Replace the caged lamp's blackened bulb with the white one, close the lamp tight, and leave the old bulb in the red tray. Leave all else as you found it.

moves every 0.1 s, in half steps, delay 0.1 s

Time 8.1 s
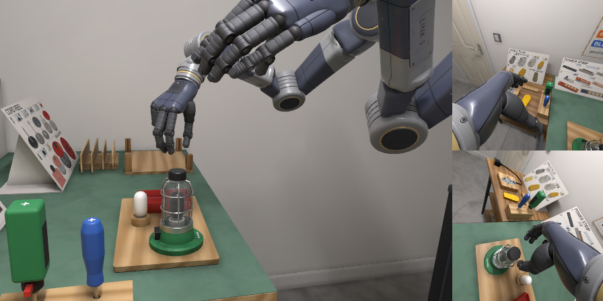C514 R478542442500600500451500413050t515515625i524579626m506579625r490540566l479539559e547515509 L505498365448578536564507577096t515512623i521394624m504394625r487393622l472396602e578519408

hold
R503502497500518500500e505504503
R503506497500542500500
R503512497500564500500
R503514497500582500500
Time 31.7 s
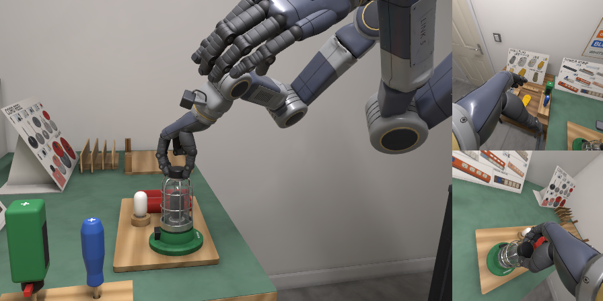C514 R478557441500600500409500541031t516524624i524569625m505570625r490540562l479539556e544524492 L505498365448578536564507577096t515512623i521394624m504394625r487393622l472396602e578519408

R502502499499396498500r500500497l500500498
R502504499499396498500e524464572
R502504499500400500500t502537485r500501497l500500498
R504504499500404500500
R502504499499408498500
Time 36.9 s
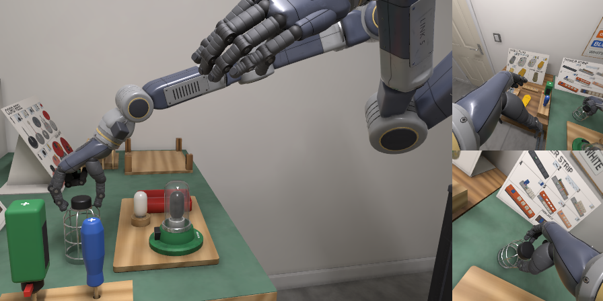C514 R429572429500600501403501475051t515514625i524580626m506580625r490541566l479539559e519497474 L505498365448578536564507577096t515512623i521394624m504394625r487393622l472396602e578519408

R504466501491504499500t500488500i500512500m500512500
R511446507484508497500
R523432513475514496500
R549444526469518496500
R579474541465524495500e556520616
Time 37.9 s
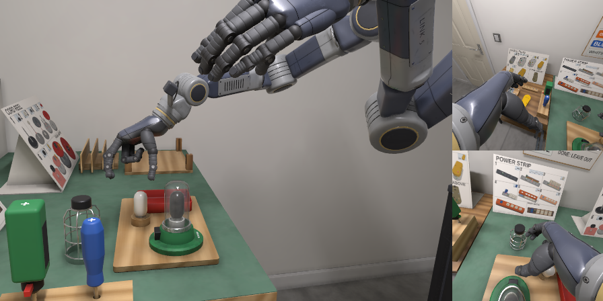C514 R456559442497589454400499506074t514502625i524591626m506591625r490540566l479539559e544506514 L505498365448578536564507577096t515512623i521394624m504394625r487393622l472396602e578519408

R605506541460524505500e661568519
R592504534466522505500e644550502
R570502525474516505500
R542502513484508503500
R518504504
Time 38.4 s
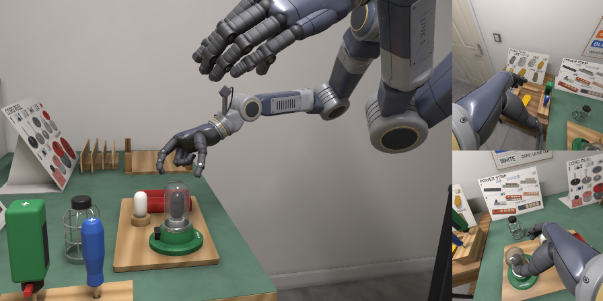C514 R480559452480569431404500528074t514502625i524591626m506591625r490540566l479539559e584522519 L505498365448578536564507577096t515512623i521394624m504394625r487393622l472396602e578519408

R506502498498500501500
hold
hold
R501514489
R496532476
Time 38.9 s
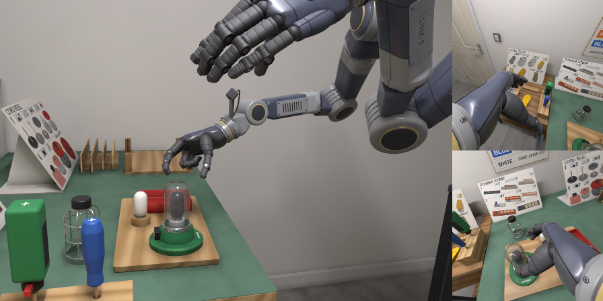C514 R482560453478567429404500529074t514502625i524591626m506591625r490540566l479539559e587522519 L505498365448578536564507577096t515512623i521394624m504394625r487393622l472396602e578519408

R493542467
R490544463t501503500i500497500m500496500
R492540465i500496500m500495500
R497530472t500504500m500495500
R499514485t500504500i500496500m500495500
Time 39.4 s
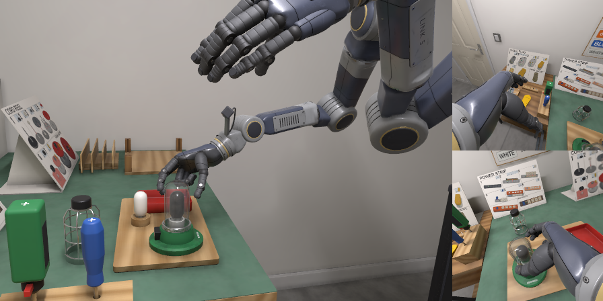C514 R479571445479567429404500529070t515504625i524589626m506588625r490540566l479539559e584529511 L505498365448578536564507577096t515512623i521394624m504394625r487393622l472396602e578519408

Rt500504500i500496500m500495500
R502498499t500504500i500496500m500495500
Rt500504500i500496500m500495500
Rt500504500i500496500m500495500
Rt500504500i500495500m500495500
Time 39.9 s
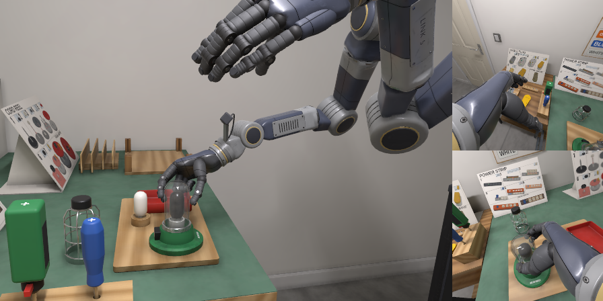C514 R479573443478567429404500529058t515509625i524583626m506581626r490540566l479539559e584531509 L505498365448578536564507577096t515512623i521394624m504394625r487393622l472396602e578519408

Rt500499500i500495500m500499500
Ri500495500
Rt500502500i500499500m500498500
Rt500511499i500497499m500494498r500500498l500500499
R504496499t501518498i499494499m500492498r500500497l500500497
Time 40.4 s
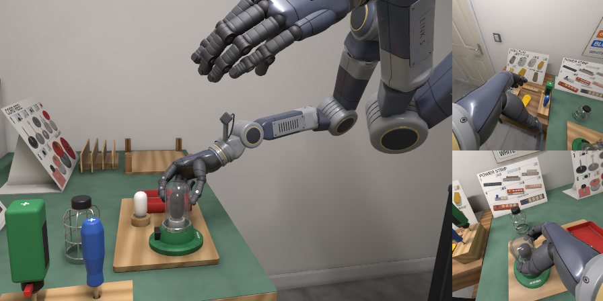C514 R478573443478567429404500529053t515510625i524578626m506578626r490540566l479539559e584531509 L505498365448578536564507577096t515512623i521394624m504394625r487393622l472396602e578519408

R504482499t501518498i499492499m500491498r500500497
R502464499t501519498i499491499m500490498r500500497l501500497
R502442499m500489498r500500497
R503422497r500500497l501501498
R503408495500502500500r500500497l500500498e486492509
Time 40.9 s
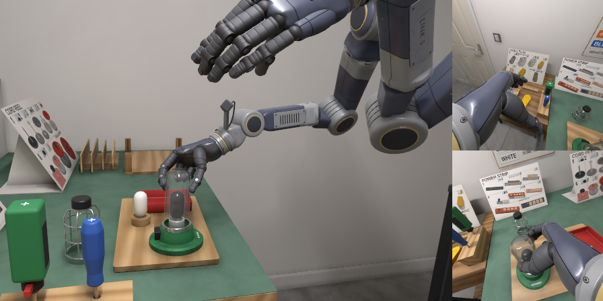C514 R479563443478567429404500529050t515512625i524578625m506578625r490540561l479539555e584531509 L505498365448578536564507577096t515512623i521394624m504394625r487393622l472396602e578519408

R504406486500504500500
R509438451500516500500t502519498r500501497l500500498
R512478416500528500500
R512498409500532500500e513560363
R511508420500528500500t502519497r499501499l500501499e510536393
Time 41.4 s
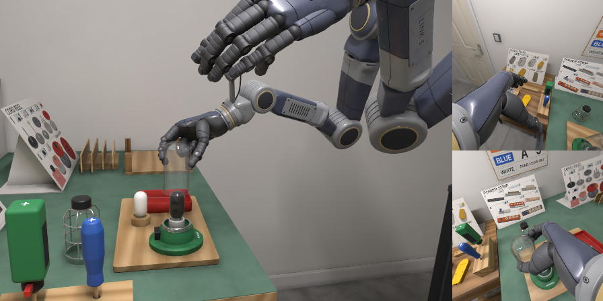C514 R479548431468567433410500543050t515512625i524577625m506577626r490541557l479540552e584538496 L505498365448578536564508577096t515512623i521394624m504394625r487393622l472396602e578519408

R510512431500524500500e498518431
R512516437500522500500e478506465
R512540435500524500500r500502499l500501499e463500483
R511570433500526500500e448496490
R508590449501518502500
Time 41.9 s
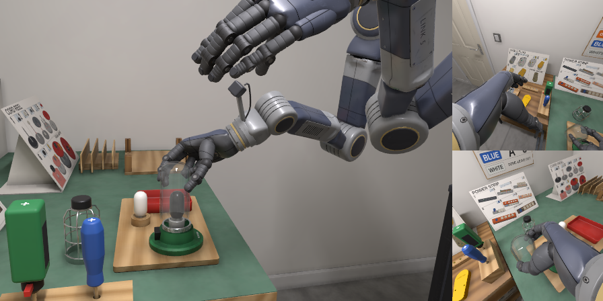C514 R481556413454568442422501563050t516512624i524577625m506577626r490542556l478541551e581543479 L505498365448578536564507577096t515512623i521394624m504394625r487393622l472396602e578519408

R504600473501508502500
R505600490
R506590498498500501500e501500497
R505568503
R503544503t500516498i500493499m500491498
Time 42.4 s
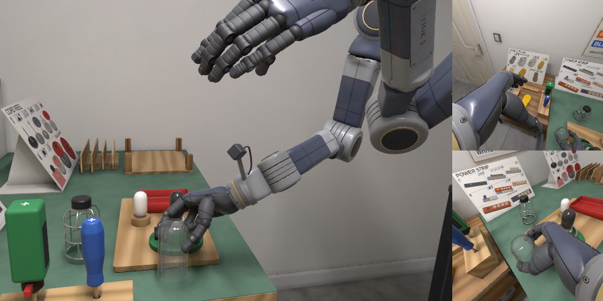C514 R481582407450567445426500568050t516512624i524577625m506577626r490543556l478542551e578543476 L505498365448578536564507577096t515512623i521394624m504394625r487393622l472396602e578519408

R502522499t500507500i500497500m500496500
Rt500499500i500501500m500501500
Rt500498500i499502500m500502500
Rt500498500i500503500m500503500
Rt500497500i500504500m500504500
Rt500491500i500511500m500511500r500498503l500499503
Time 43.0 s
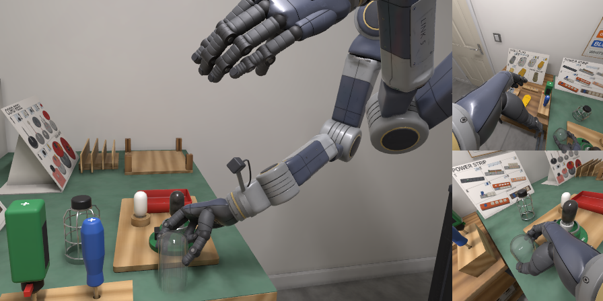C514 R481586407450567445426500568056t515509625i524580625m506580626r490543556l478542551e577543476 L505498365448578536564507577096t515512623i521394624m504394625r487393622l472396602e578519408

Rt500493500i500510500m500511500r500497504
Rr500500505l501498506
Rr500499503
Ri500501500r500500502l500500503
Rr500500502l500500502
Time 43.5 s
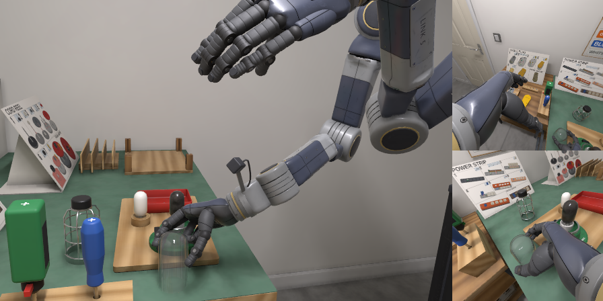C514 R481586408450567445426500568075t515502625i524591626m506592626r490541562l478540557e577543476 L505498365448578536564507577096t515512623i521394624m504394625r487393622l472396602e578519408

Rr500500502l500500502
Rr500500502
Rr500500502
Rr500500502
Rl501500501
R503500501r500499501
hold
hold
R503498501
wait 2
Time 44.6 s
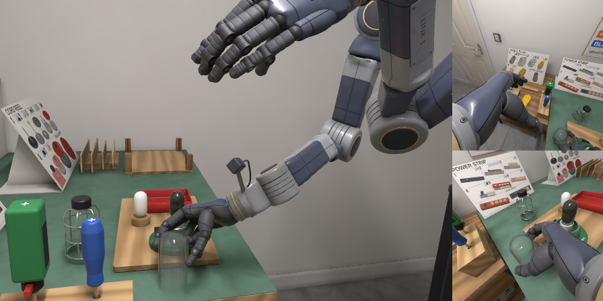C514 R481586408450567445426500568075t515502625i524591626m506592626r490540566l479539560e578543476 L505498365448578536564507577096t515512623i521394624m504394625r487393622l472396602e578519408

R505480503503500497500
R509458508508500493500
R510436511513500489500
R510422518518502485500e464492512
R505418532524506477500e428484518
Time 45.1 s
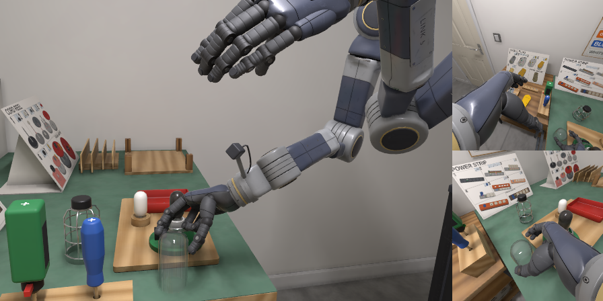C514 R483578410453572449427500568075t515502625i524591626m506592626r490540566l479539560e578543476 L505498365448578536564507577096t515512623i521394624m504394625r487393622l472396602e578519408

R498424549531512468500t500504500i500496500m500496500
R488438565537516460500t500511500i500489500m500488500
R481452574538520456500t500511500i500489500
R479474581536522456500t500511500i500490500m500493500
R479490581534524457500t500503500i500495500m500495500e423452492
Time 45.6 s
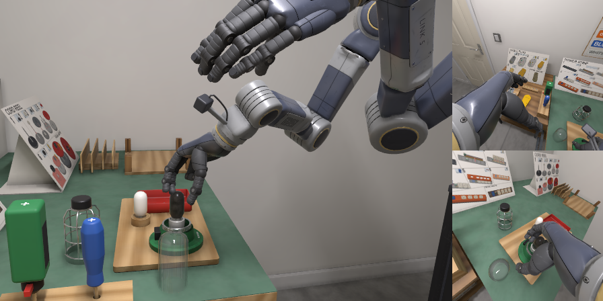C514 R481561428478596482437500578054t515512625i524581626m506581626r490540566l479539560e550533477 L505498365448578536564507577096t515512623i521394624m504394625r487393622l472396602e578519408

R485500566526520466500t499503500e443460494
R490504546516512478500t499500500i500498500m500498499e465476497
R498504524507506489500t500507499i500496499m500496498r500500499l500500499
R501498508503502497500t500502500i500499500m500499500r500501500
Ri500501500m500501500l500499500
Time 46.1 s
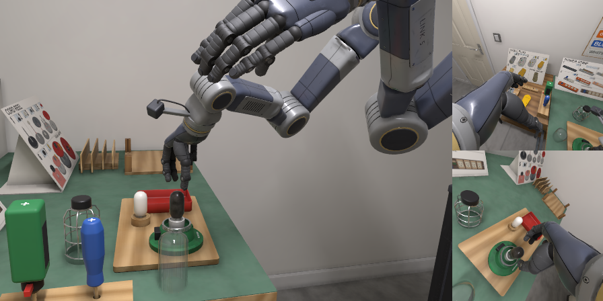C514 R478562442500600499447500585045t515516624i524575625m506576625r490540566l479539560e542528477 L505498365448578536564507577096t515512623i521394624m504394625r487393622l472396602e578520408

Rr500500501
R501500497500500500500m500501500
hold
R502508499l500501500
R502522499
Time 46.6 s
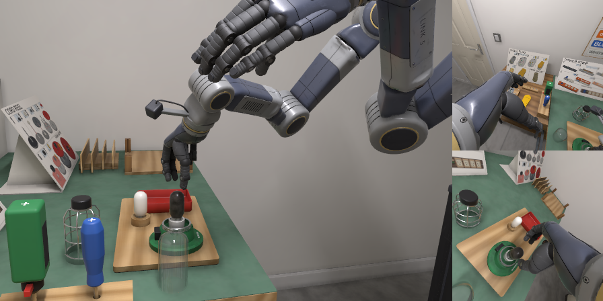C514 R478562442500600500448500585045t515517625i524576625m506577625r490540566l479538560e542527477 L505498365448578536564507577096t515512623i521394624m504394625r487393622l472396602e578519408

R502536499
R502546499
R504546499t500506500i500495500m500495500
R504540499
R502528499i500495500m500495500
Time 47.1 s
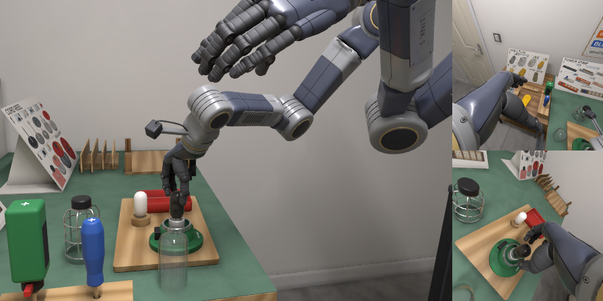C514 R478572442501600500448500585043t515518625i524575625m506576625r490540566l479539560e545530476 L505498365448578536564507577096t515512623i521394624m504394625r487393622l472396602e578519408

Rt500505500i500495500m500495500
Rt500505500i500495500m500495500
Rt500505500i500495500m500495500
Rt500500499i500495500m500495500
R503498501500490500500t500502499i500499500m500499500
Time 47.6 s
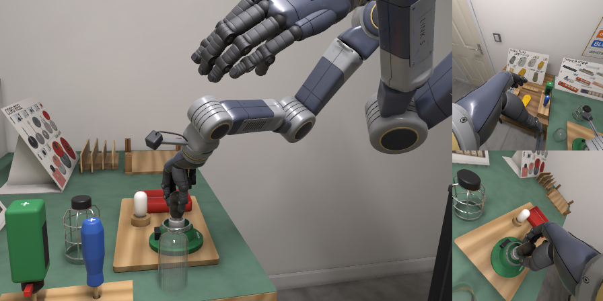C514 R478576442500600500448500585028t515525625i524568626m506568625r490540566l479539560e546531476 L505498365448578536564507577096t515512623i521394624m504394625r487393622l472396602e578519408

R502498499500474500500t501509498i499497499m500498499r500500499l500500499
R504498499500462500500t501516497i499495498m500496498r500500497l500500497e519506532
R502498499500456500500t501518496i499492498m500494498l501500497
R502498499500456500500t499517496m500494498r500500497
R500498500499456503500m500494498r500500497l501501498
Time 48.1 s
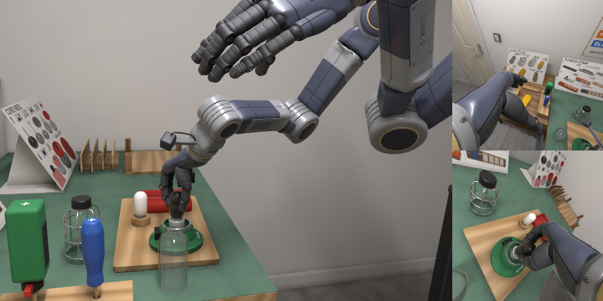C514 R478576442501600500425500566025t518527625i524567626m506566625r490540564l479539557e552533483 L505498365448578536564507577096t515512623i521394624m504394625r487393622l472396602e578519408

R500498500498442501500t496516496r500500497l500500498e537508540
R500498500500416500500r500500497l500500498
R500498500500398500500t497516495r500500497l500500498e543494566
R502498499498392501500
R502498499498396501500r500501497l500501498e497456579
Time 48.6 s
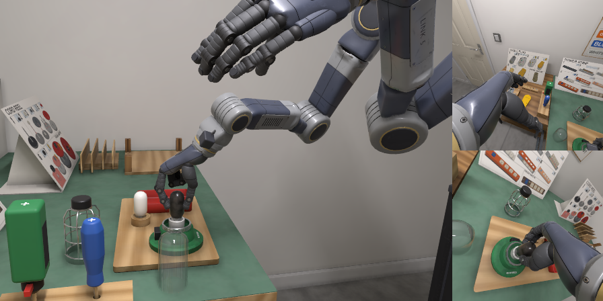C514 R478575441501600501400501509025t514526625i524566625m506567625r490540560l479540554e561534494 L505498365448578536564507577096t515512623i521394624m504394625r487393622l472396602e578519408

R502498499498404501500
R501498502498410501500
R501498502498414501500t502517496r499501499l500501499
R500498500499416498500
R500498500499416498500
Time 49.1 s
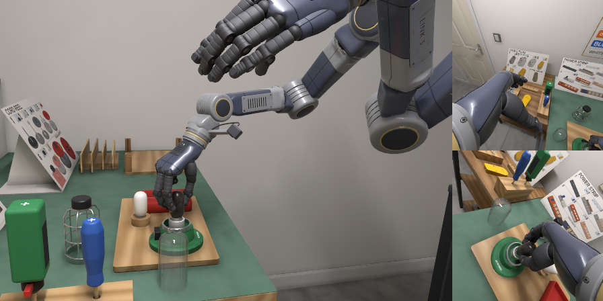C514 R478575442500600501432500427025t514526624i524566625m506567625r490541557l478541552e555519511 L505498365448578536564507577096t515512623i521394624m504394625r487393622l472396602e578519408

R500498500497414499500r500502499l500500499
R500498500497410499500
R500498500500402500500
R501498497500394500500
R501498497499392498500e410450402
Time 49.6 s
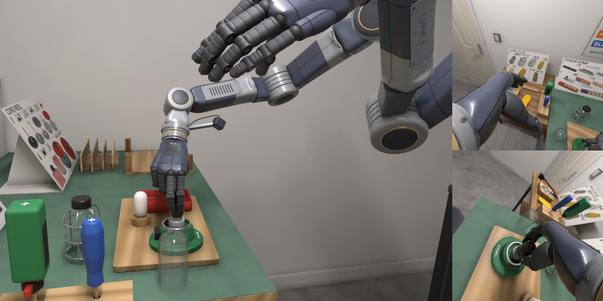C514 R478575442499600501509501400025t515527624i524567626m506567625r490543556l478542551e538511504 L505498365448578536564507577096t515512623i521394624m504394625r487393622l472396602e578519408

R501496497499402498500t500510497i499494498m500494498
R501496497499442498500t500503499i500498499m500498499
Rt500499500i500501500m500501500
R503496497500496500500t499498500i500502500m500502500
Rt499497500i500503500m500503500
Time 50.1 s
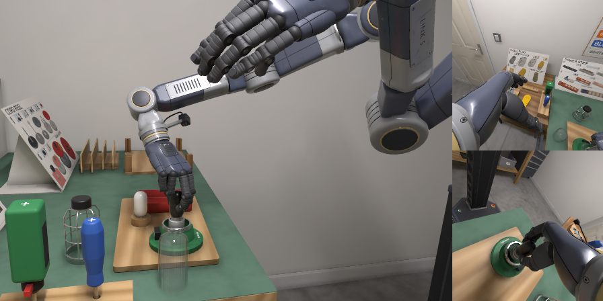C514 R478575442500600499569500427028t516526624i525569626m506569625r490543556l478542551e524503486 L505498365448578536564507577096t515512623i521394624m504394625r487393622l472396602e578519408

Rt499495500i500504500m500504500
Rr500499502l500499501
Ri499502500r500498506l501498505
Rr500498504l501499504
Rr500499506l501499506
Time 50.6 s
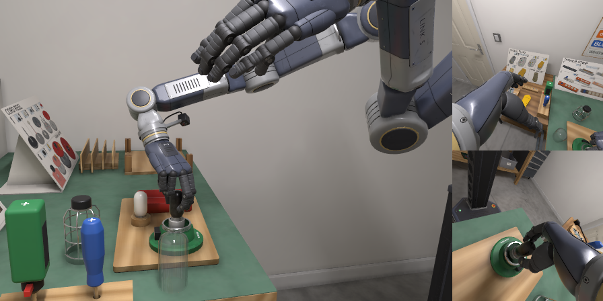C514 R478575442500600499569500428037t515521624i524573626m506573625r490542558l478540552e524502485 L505498365448578536564507577096t515512623i521394624m504394625r487393622l472396602e578519408

Rr500499505
R504496501l500499504
R504494499500512500500r500500502l500500502
R504496499502552499500r500500501
R504498499503590501500e561534591
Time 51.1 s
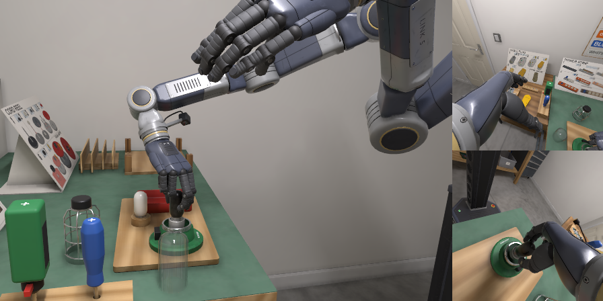C514 R478575442500600499567500425037t515521624i524573626m506573625r490540565l478539559e525503487 L505498365448578536564507577096t515512623i521394624m504394625r487393622l472396602e578519408

R504498501501608502500
R504498501498610501500e584538579
R502496499498604501500
R503498497500598500500e572540532
R504498494500592500500
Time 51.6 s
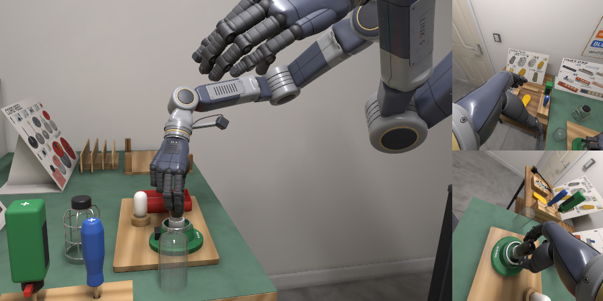C514 R478575443500600501470501405037t515521624i523573626m506573625r490540566l479539560e548515510 L505498365448578536564508577096t515512623i521394624m504394625r487393622l472396602e578519408

R503498495501586502500e551540500
R501498497501582502500
R503498497500586500500
R502498499500592500500
R502500499502598499500
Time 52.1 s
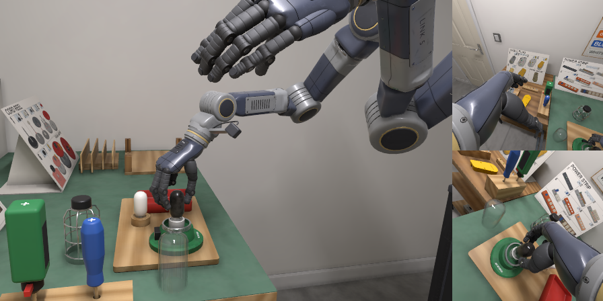C514 R478574442500600500414500449037t515521624i523573626m506573625r490540566l479539560e559525507 L505498365448578536564507577096t515512623i521394624m504394625r487393622l472396602e578519408

R504502499502606499500e496540419
R504502501504610499500
R503502501504612499500t500502500i500498500m500498500e443502426
R503504501504612499500t500505500i500494500m500495500
R503504501504610499500t500505500m500495500
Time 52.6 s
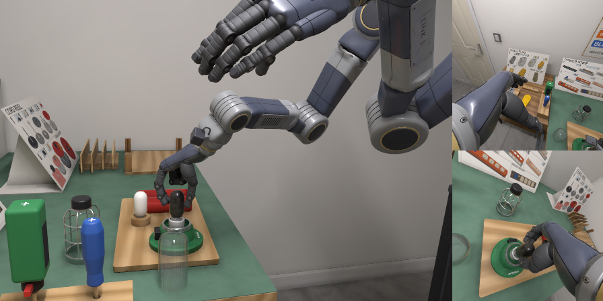C514 R478574442500600499416500554035t515522625i523572626m506572625r490540566l479539560e552533483 L505498365448578536564507577096t515512623i521394624m504394625r487393622l472396602e578520408

R506504498502578499500t500501500i500494500m500495500
R505500496502534499500t501500500i500494500m500495500
R506500500i500494500m500499500
Rt501505499i500498499m500498499
R506500498501498497500t501512498i499496498m500495498r500500498l500500498
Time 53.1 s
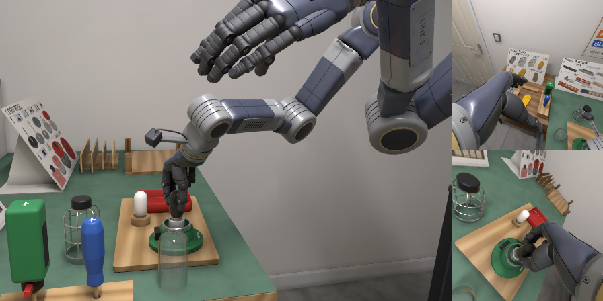C514 R478575442499600500448500586029t515522625i524565626m506567626r490540566l479539560e547531475 L505498365448578536564507577096t515512623i521394624m504394625r487393622l472396602e578520408

R506500498501466497500t501517496i499493497m500493497r500500497l501500497e513502527
R504500501500420500500t501516496i499491497m499492497
R504500501500396500500t500513497i499492498m499493498r500500497l501501497e565520573
R504500501500390500500t500515496m500493498r500500497
R504500501500388500500i498492498l500500498e553500569
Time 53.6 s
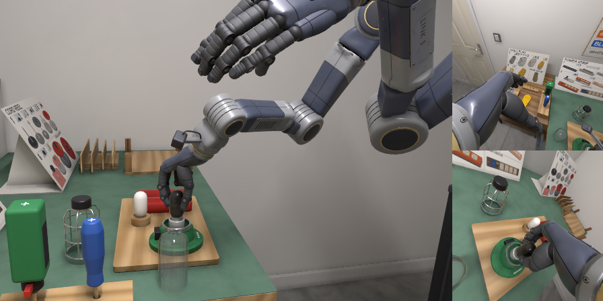C514 R478575442500600500414500551026t516525624i524565625m506567625r490540562l479539556e555534486 L505498365448578536564507577096t515512623i521394624m504394625r487393622l472396602e578520408

R502500499500390500500r500500497l500500498
R503498501500396500500l500500498e503460577
R503500501497402499500
R503500501497406499500r500501498l500501498
R503500501500412500500
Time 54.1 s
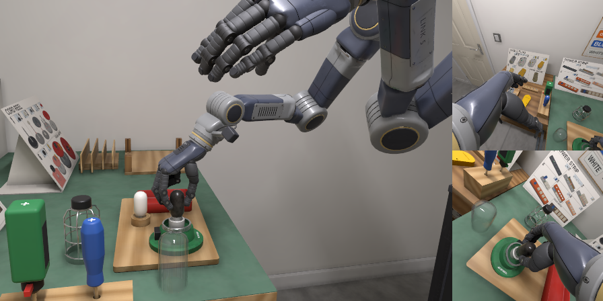C514 R478575441500600501411501455026t515525624i524565625m507567625r490540559l479540553e560527505 L505498365448578536564507577096t515512623i521394624m504394625r487393622l472396602e578519408

R501500504500414500500
R501500504499412498500r499501499l500501499
R501500502499410498500
R501500502498406501500
R501500502498398501500t499514496m499492497r500502499
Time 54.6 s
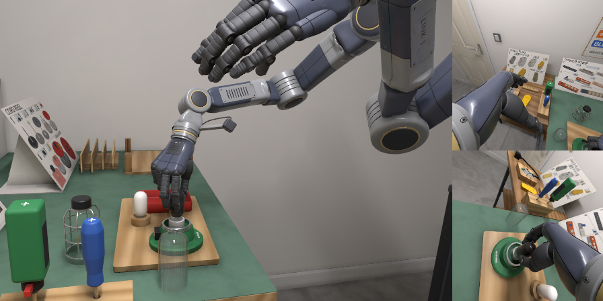C514 R478575442500600501474501403026t515525624i524565625m507567625r490542557l478542551e546514509 L505498365448578536564507577096t515512623i521394624m504394625r487393622l472396602e578519408

R501500502499390498500
R498500501499388498500e406444399
R499498498500406500500t500508499i499495499m500495499
R499498498500450500500t500501500i500499500m500499500r500499500
R499498498t500499500i500501500m500501500
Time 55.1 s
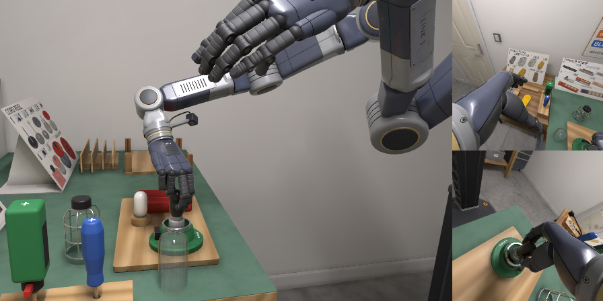C514 R478575442500600500564500423026t515525624i524565625m506567625r490543556l478542551e525503489 L505498365448578536564507577096t515512623i521394624m504394625r487393622l472396602e578520408

R501498497500498500500t499498500i500502500m500503500
Rt499497500i500503500m500504500
Rt499496500i500503500m500504500
Rt500498500i500503500
Ri500504500r500499502l500499501
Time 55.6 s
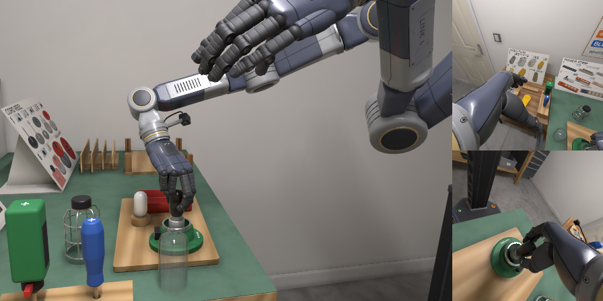C514 R478575442500600499569499428034t515522624i524569626m506571625r490542556l478542551e524503486 L505498365448578536564507577096t515512623i521394624m504394625r487393622l472396602e578519408

Rl500498504
Rr500499506l500499503
Rr500499504l501499505
R502494499
R502494499500516500500r500500502l500500503
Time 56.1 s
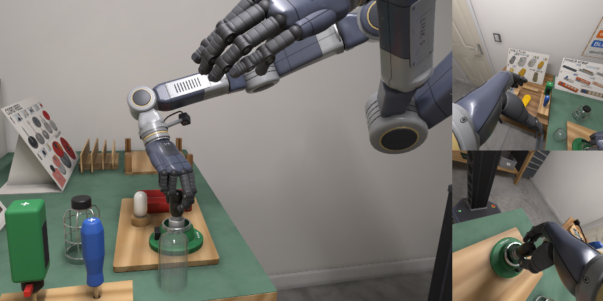C514 R478575442500600499569500428037t515521624i524573626m506573625r490541561l478540555e524502486 L505498365448578536564507577096t515512623i521394624m504394625r487393622l472396602e578519408

R504496499503560501500r500500502l500500502
R504498501503596501500r500500502e568540595
R505496503500608500500r500500502
R504498501498608501500r500500502l501500501e583538571
R503498497499604503500r500500502
